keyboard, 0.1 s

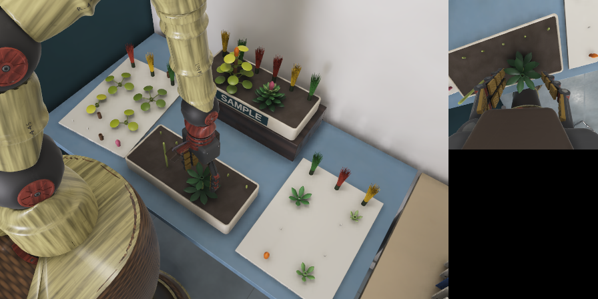R -31 911 556, 0 100 0, 64 0 -77, 87. Base. Camera 1053, 3 82 58, 100 -3 0

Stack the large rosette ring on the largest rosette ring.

> f7 x6
